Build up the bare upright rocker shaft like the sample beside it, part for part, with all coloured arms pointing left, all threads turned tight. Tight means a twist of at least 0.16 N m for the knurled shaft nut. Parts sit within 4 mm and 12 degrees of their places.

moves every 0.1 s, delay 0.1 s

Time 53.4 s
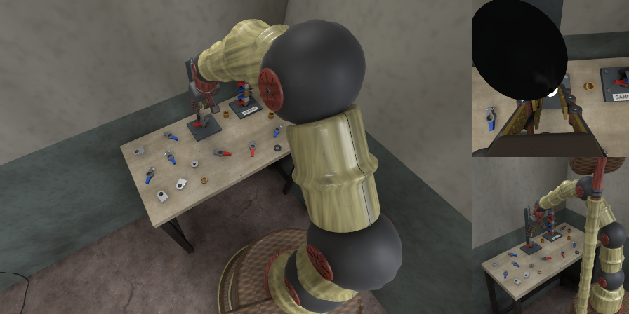C559 R465664405478591536586500552028e521542302

R502529499
R502519500500501500512
R502509500
R502504500
R502500500
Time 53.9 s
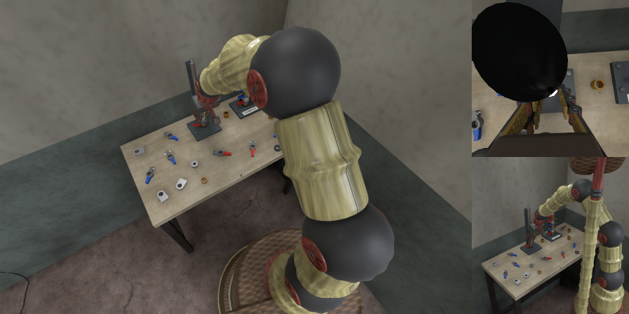C559 R465675405478591536586500551028e518547308

hold
hold
hold
hold
hold
hold
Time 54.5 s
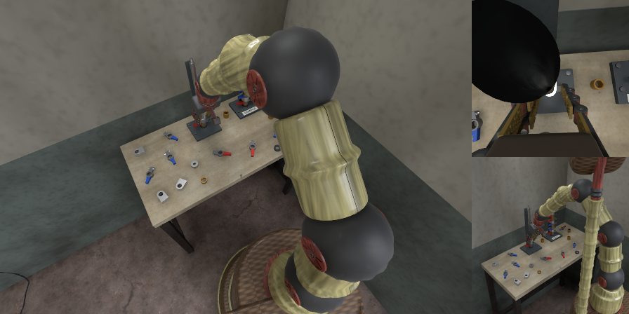C559 R465676405478591536586500551040e518547308

hold
hold
R500499499
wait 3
R506490492
R509482484500499500540
R507477476500498500540
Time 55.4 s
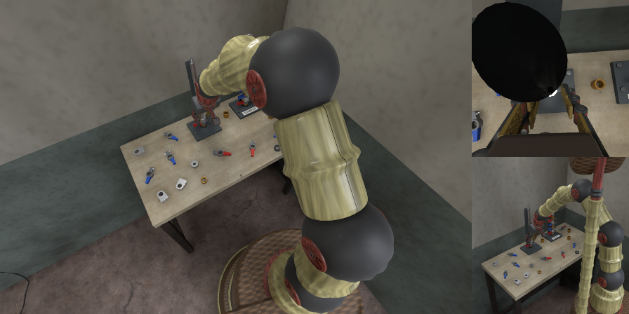C559 R465675404478591536586500551040e519547307

R499480471499496499540
R484485464497490498540
R471489457495483497540
R463492453494477495536
R459495452493474494500
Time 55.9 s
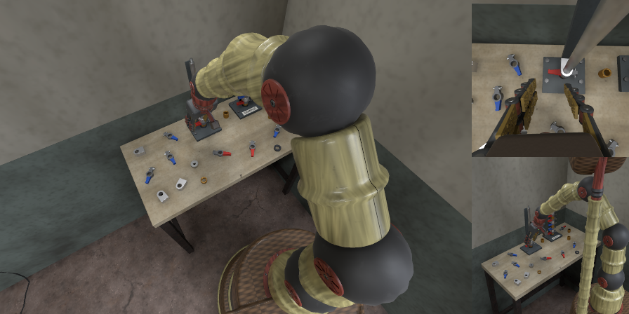C559 R461667388476592530578500562056e521541296

R456498453493473493500
R454502454494473493500
R453504455495473493500
R454507455495473492500
R455511457496473492500
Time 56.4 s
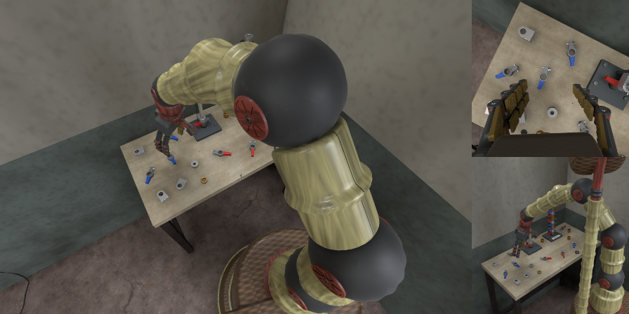C559 R440667365479597511544499590084e513541293

R457515459497475492500
R465519467498480494500
R475520476498487496500
R488521487499494499500
R496518495
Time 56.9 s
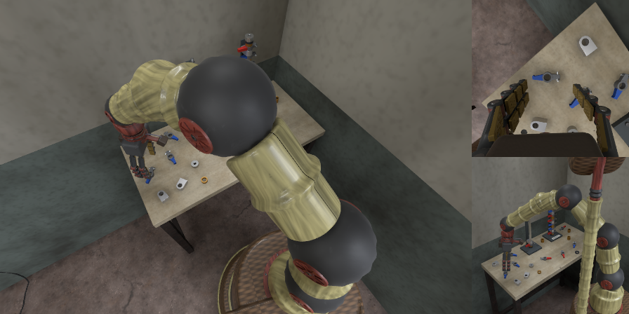C559 R422675348490600501508499600084e498548294

R500510499
hold
hold
hold
R502505498
R503512498
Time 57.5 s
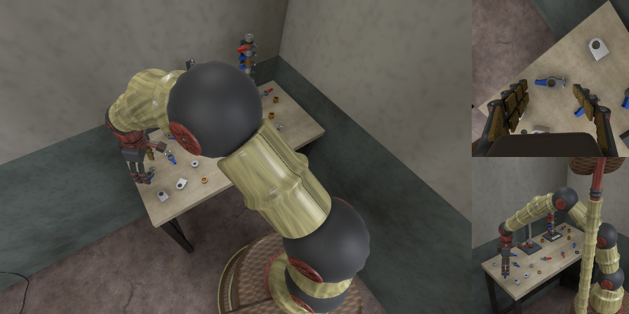C559 R420680346490599501506500600084e495550295

R503518498
R501518500
R501514500
R501508500500500500474
R501503499
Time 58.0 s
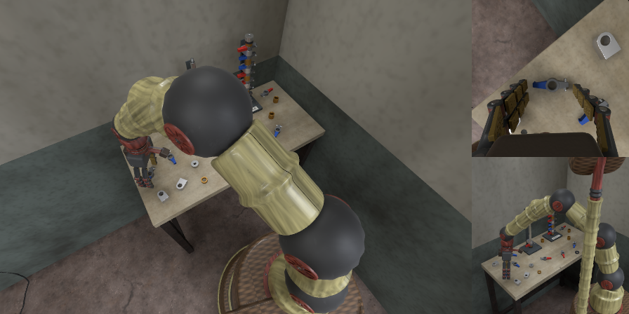C559 R421689346490599501506500600084e493553298

hold
R501499499
hold
hold
hold
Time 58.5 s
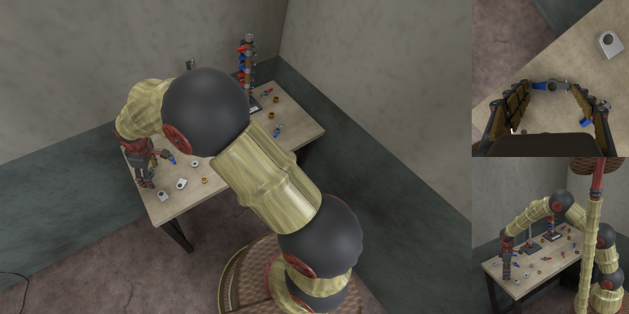C559 R421690346490600501506500600077e492554298

hold
hold
hold
R501485500
R503470501
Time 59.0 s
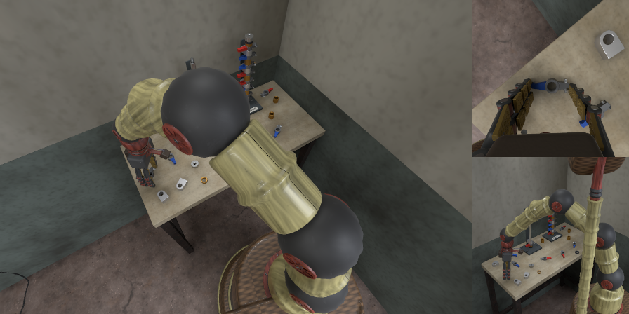C559 R421690346490600501506500600068e492554298

R509453505500503501500
R517445510500507500500
R523440516500512500500
R526439520500517500500
R528441522499519500500
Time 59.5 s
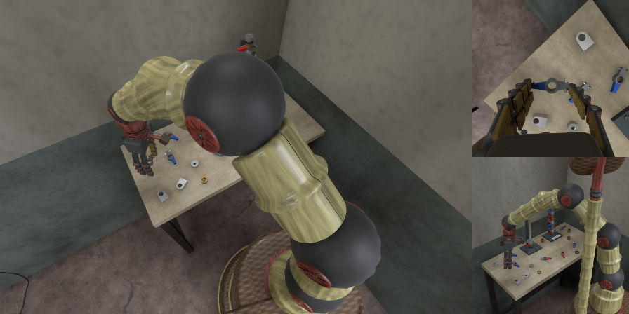C559 R426669350489599502515500599068e503545293

R529441525500520499500
R530442527500520499500
R530443529500520499500
R531444531500520500500
R530446533500521500500
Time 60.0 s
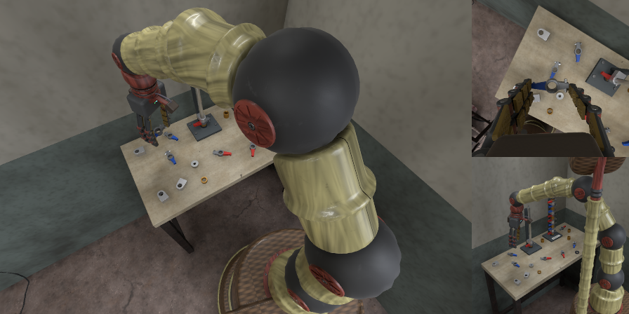C559 R440641362490599505547500588068e515537289

R530447535500521499500
R530449537500521499500
R530451541500520499500
R529454543500520499500
R527458545500516499500
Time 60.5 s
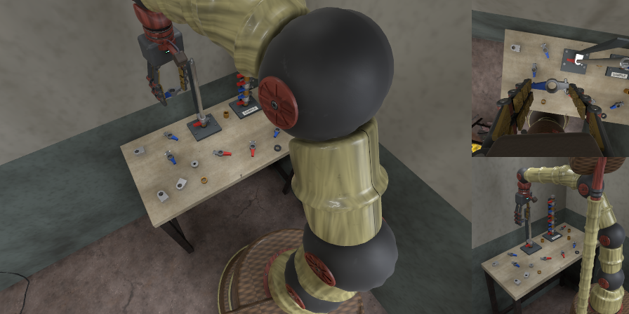C559 R454616381493599507575501566068e520535292

R525465544501512500500
R521475540501507500500
R516486532
R509498520
R505506509
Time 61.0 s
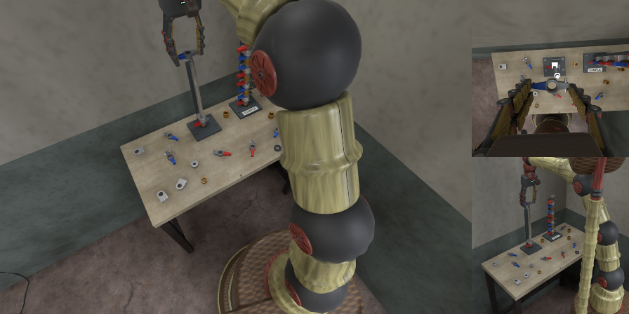C559 R464601401494600508586501551068e519539304

R502506502
hold
hold
hold
R501503500500499500500
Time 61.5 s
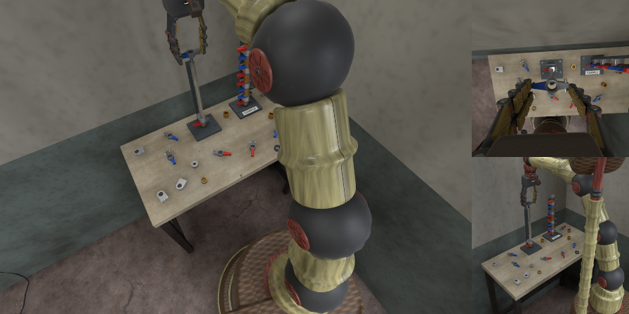C559 R465603404495599509586500552068e518540306

R501508499
R502511499500499500500
R502510499
R502509499
R501508499
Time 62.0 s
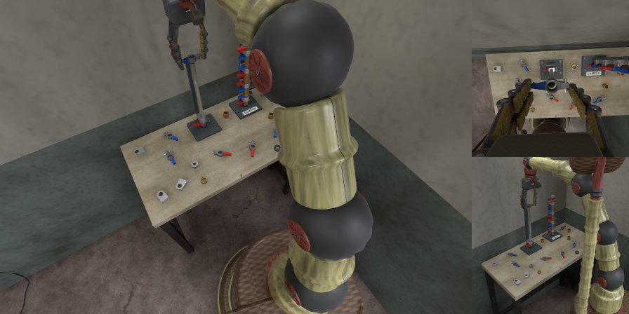C559 R465608404495600508585500553068e518540306

R501504499
hold
hold
R502498499
hold
R502503499501500501500
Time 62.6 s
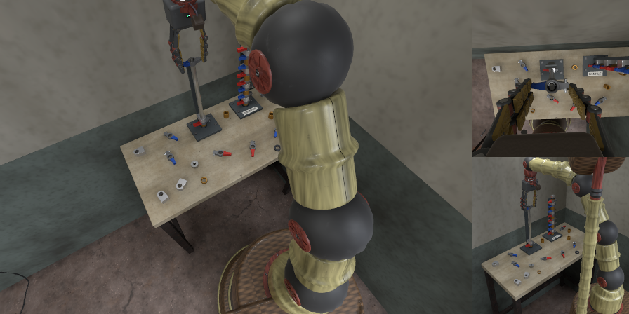C559 R465610404495599508585500553068e519540306

R501512498503500502500
R502523498506500504500
R502530497510500505500
R502534497512500507500
R502535497513500508500
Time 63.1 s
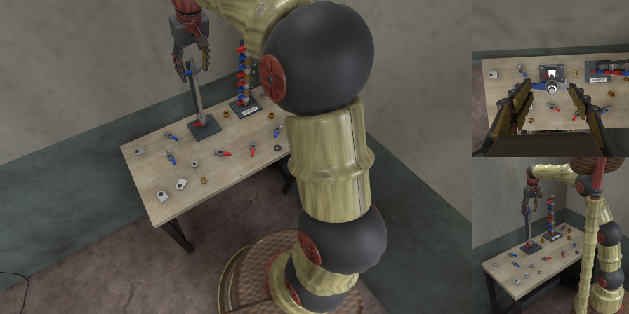C559 R465621403489598518585500553068e521538301

R503537498511500507500
R502539498508500505500
R502544499505501503500
R502549499
R502553499
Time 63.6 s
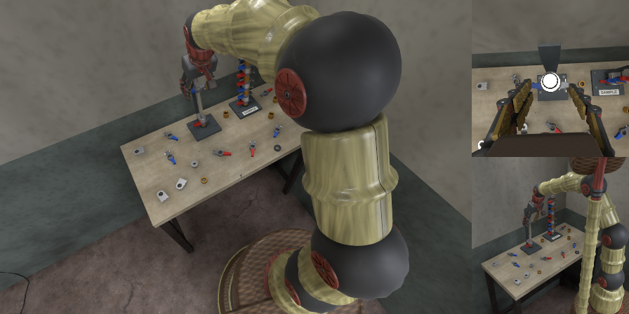C559 R465641403480592532585500553068e525537295

R502555499
R502552499
R502546499
R501537500
R501527500
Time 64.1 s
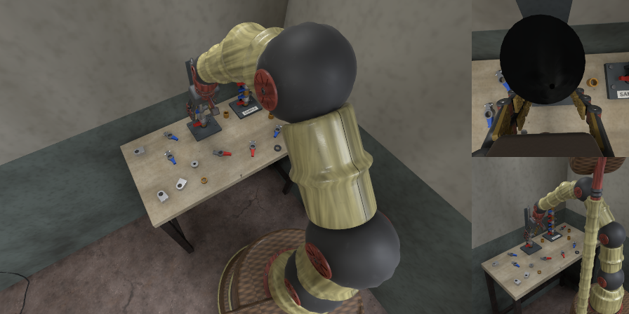C559 R465667403480592532585501553068e520544304

R501515500500500500512
R501506500
hold
hold
hold
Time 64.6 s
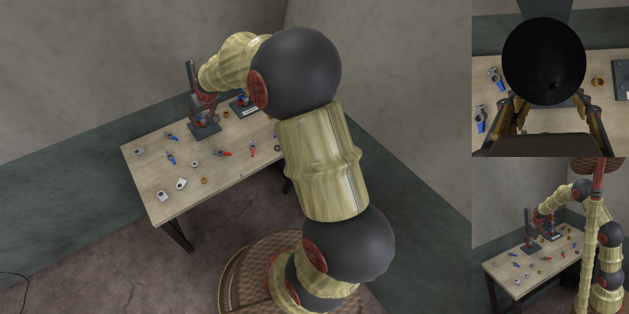C559 R465674403480593532585501553069e518547307

hold
R501498499
hold
hold
R506489491
R513479481500500500462
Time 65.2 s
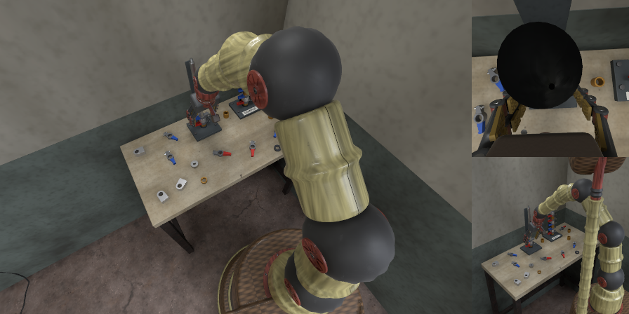C559 R465674403480593532585501553080e518547307

R522467470
R529465465
R533469471499500499500
R534478482
R531488500497500498500
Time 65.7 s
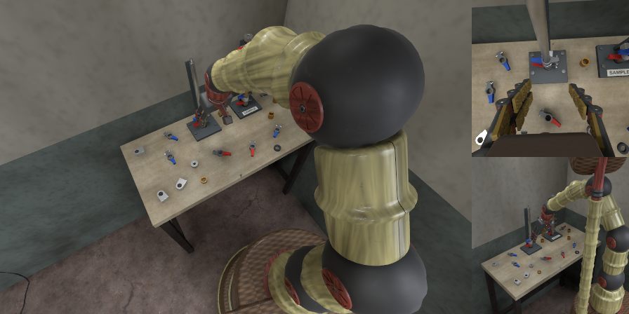C559 R477660390480592532585500553066e528538292

R527496515
R522506534497500498500
R518514548497500498500
R512521557497500498500
R506526556497500498500
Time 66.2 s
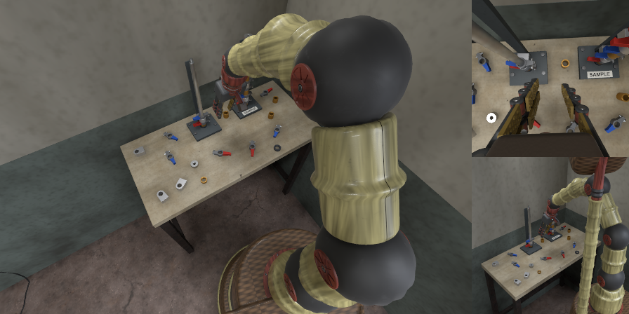C559 R488662404482595528585500553042e529540299

R502530546
R500531533500500499500
R500527517
R500521506
R501511500
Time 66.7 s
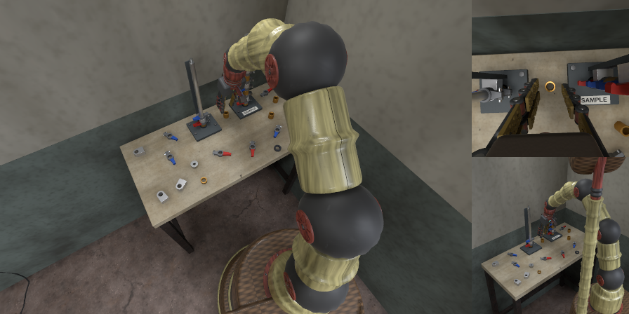C559 R488677421484596524585500553042e525552320

hold
hold
R500505499
R499513499
R500519499
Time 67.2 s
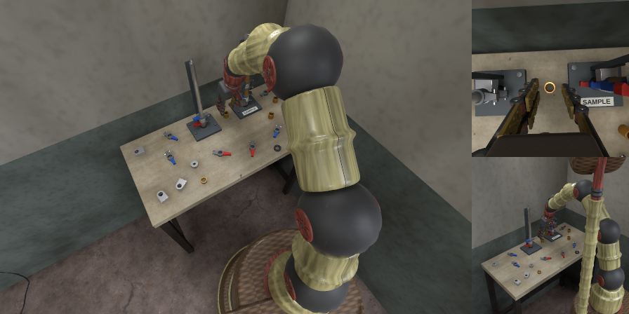C559 R488680421484595525585500553042e524554322

R500518499
R501513499
R501508499500500500471
R501503499
R501501499
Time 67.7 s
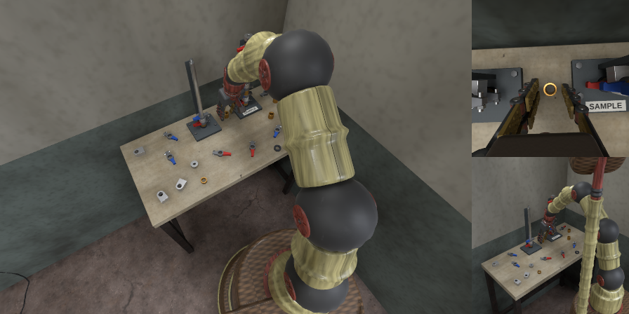C559 R488688421484596525585500553042e523558325

hold
hold
hold
hold
hold
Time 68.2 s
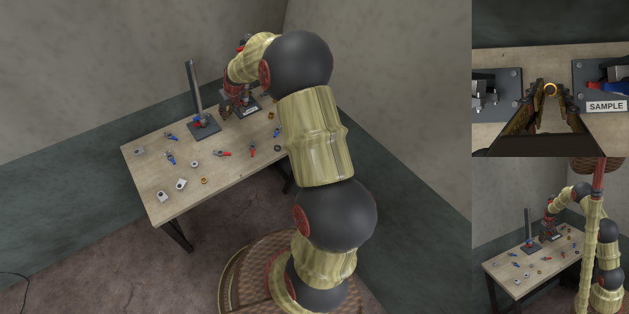C559 R488688421484596525585500553023e523558325

R501486499
R501471497
R499454492
R498446483
R497440477499500500500
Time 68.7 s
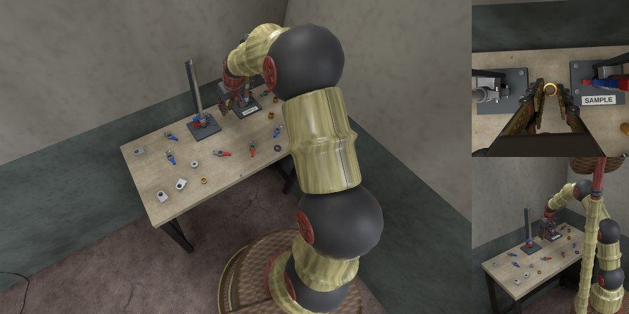C559 R487677419484595525585500553023e524553320

R496439473498500499500
R494438473
R492439473498500499500
R491438474
R490438475498500500500
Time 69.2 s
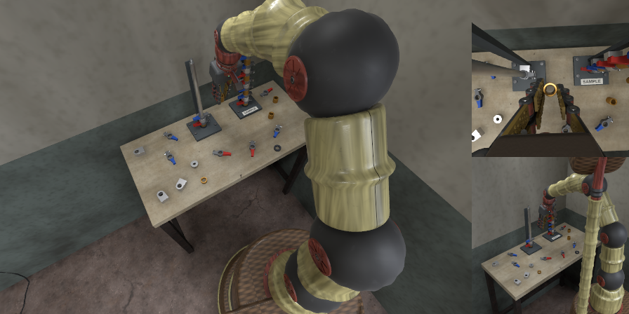C559 R484647406486596524585499553023e528540302

R487437478
R485437481
R482436487
R479438492500500501500
R476443503501500501500
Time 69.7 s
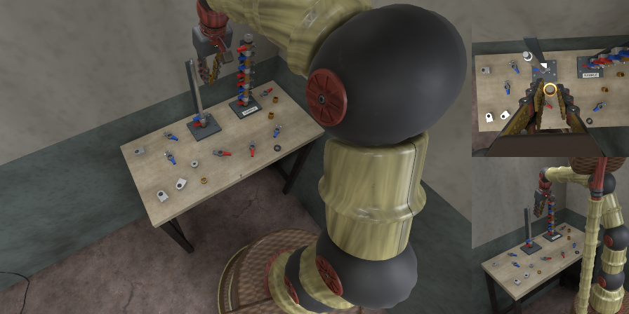C559 R477617397486596523585500553023e530533289

R474452511
R476468518501499501500
R481482520
R489496515501500501500
R496502508
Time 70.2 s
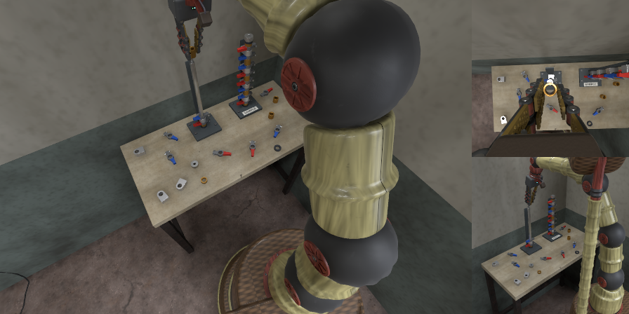C559 R466599404485596524585500553023e526534294

R500504502
hold
hold
R501504499
R501509499
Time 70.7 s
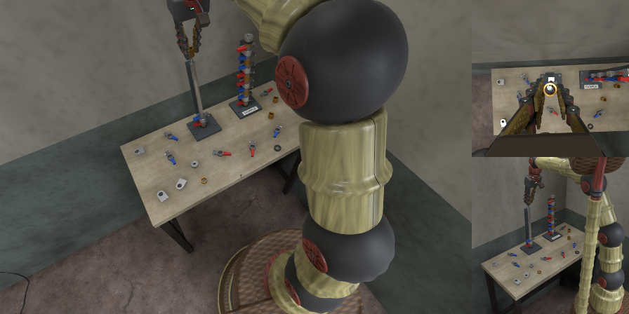C559 R465601405484596525585500553023e524535296

R501511499
R501510499
R501509499
R501508499
R502504499
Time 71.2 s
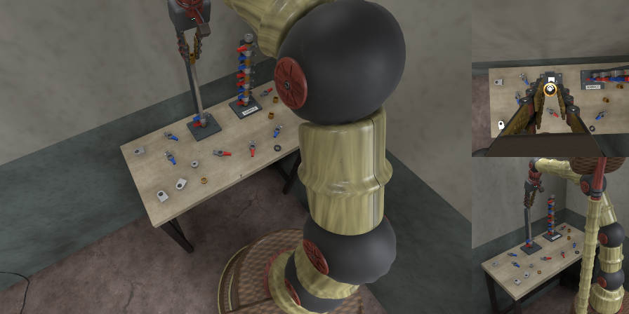C559 R465607405484596525585500553023e524535296

R501502499
R501499499
hold
hold
R502508498501500501500
R502521498503500502500
